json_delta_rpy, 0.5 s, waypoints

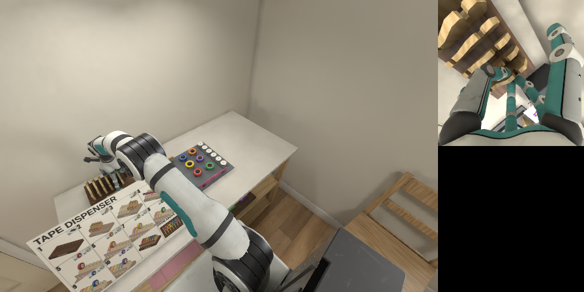R 820 127 857, 31 -1 -95, -5 -100 0, 13, tips 0 -15 145, 90 -30 144, 9 12 146, -8 12 145, -94 -30 143. Base. Camera 5 131 1599, 54 -50 -68, -67 -74 0

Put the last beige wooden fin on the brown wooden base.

{"arm": {"position": {"x": -7.6, "y": -19.7, "z": 35.8}, "rotation": {"roll": -0.1, "pitch": 0.1, "yaw": 8.5}, "grip": 0.10, "thumb": {"thumb_x": 0.0, "thumb_y": -1.2, "thumb_z": 0.5}, "index": {"index_x": 15.0, "index_y": -5.0, "index_z": -9.0}, "middle": {"middle_x": 0.4, "middle_y": 0.4, "middle_z": 0.0}, "ring": {"ring_x": -1.1, "ring_y": 1.2, "ring_z": 1.1}, "little": {"little_x": -11.1, "little_y": -4.0, "little_z": -8.1}}, "base": {"forward": -0.1, "left": -0.4, "turn_left": 0.0}}
